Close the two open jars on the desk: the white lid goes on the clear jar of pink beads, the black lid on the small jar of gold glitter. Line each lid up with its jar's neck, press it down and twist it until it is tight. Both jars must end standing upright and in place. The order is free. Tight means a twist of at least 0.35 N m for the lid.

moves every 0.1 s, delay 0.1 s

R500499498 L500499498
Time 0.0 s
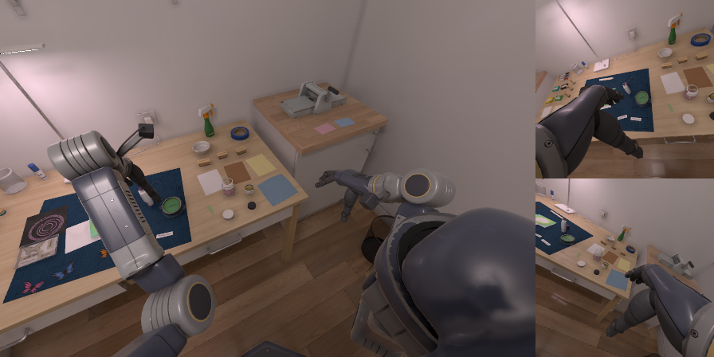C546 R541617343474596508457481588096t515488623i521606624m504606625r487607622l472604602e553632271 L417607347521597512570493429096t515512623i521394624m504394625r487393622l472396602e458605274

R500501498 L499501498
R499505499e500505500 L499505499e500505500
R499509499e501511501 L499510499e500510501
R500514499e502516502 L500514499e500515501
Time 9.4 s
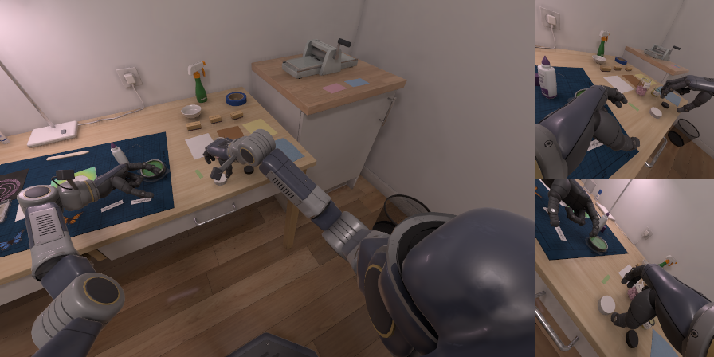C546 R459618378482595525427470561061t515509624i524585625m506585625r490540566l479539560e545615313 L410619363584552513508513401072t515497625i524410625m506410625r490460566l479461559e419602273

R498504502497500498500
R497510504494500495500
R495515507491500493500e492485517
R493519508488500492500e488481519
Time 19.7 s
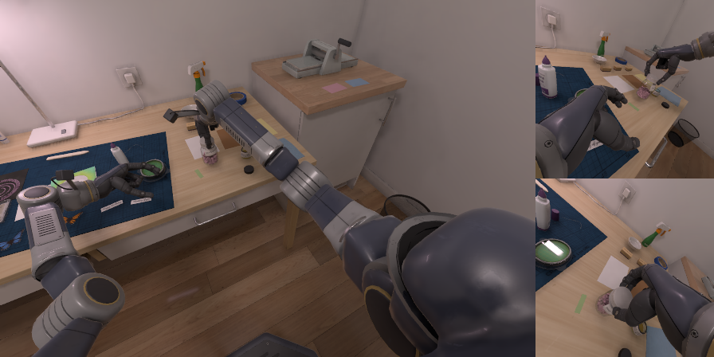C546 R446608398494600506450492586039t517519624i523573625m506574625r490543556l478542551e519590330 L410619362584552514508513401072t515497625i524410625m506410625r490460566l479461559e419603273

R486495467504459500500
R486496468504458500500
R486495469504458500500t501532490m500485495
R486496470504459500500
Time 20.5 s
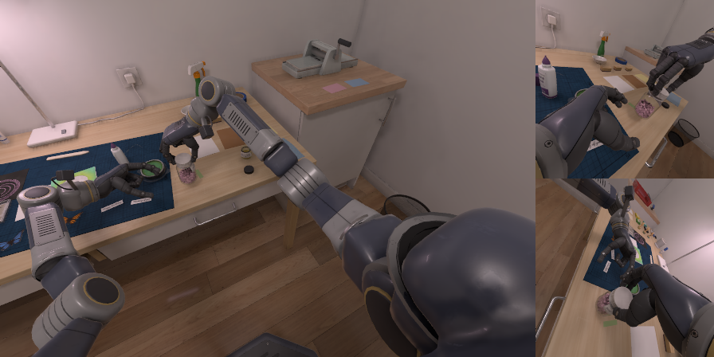C546 R434606373488599507403490477039t516519624i523573625m506574625r490543556l478542551e518588331 L410619363584552514508513401072t515497625i524410625m506410625r490460566l479461559e419603273

R490499477506461498500 L517500502
R493499481505468498500 L521499503
R496499486504477499500 L522499502
R498499492502488500500 L522499502
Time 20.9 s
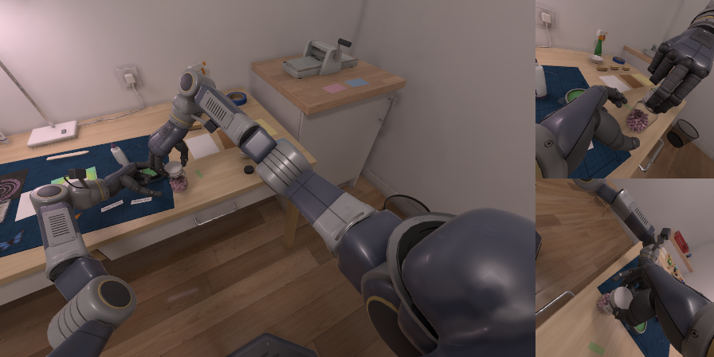C546 R429606365487599508428496431039t516519624i523573625m506574625r490543556l478542551e506576330 L417619364584552514508513401072t515497625i524410625m506410625r490460566l479461559e424605273

L521499503
Rt501532490 L517499502
L513499501
hold
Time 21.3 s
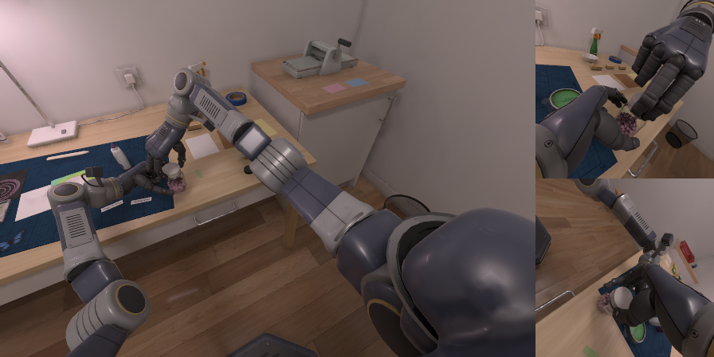C546 R429606364486599508433497426039t515519624i523572625m506574625r490543556l478542551e503573329 L425619365584552514508513401072t515497625i524410625m506410625r490460566l479461559e429608272

hold
hold
hold
L501499499
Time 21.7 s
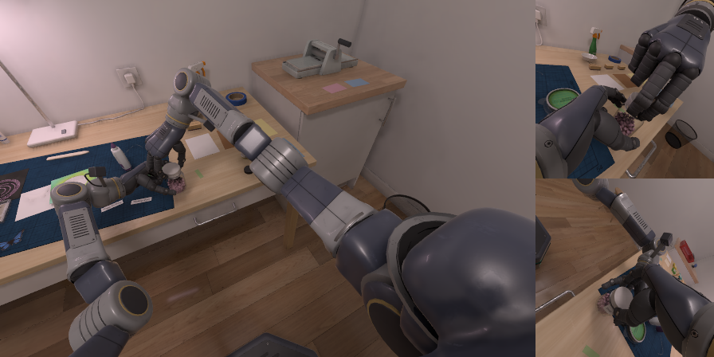C546 R429606364486599508433497426039t515519624i523572625m506574625r490543556l478542551e503573329 L426619365584552514508513401072t515497625i524410625m506410625r490460566l479461559e430609272

R502500498
hold
hold
hold
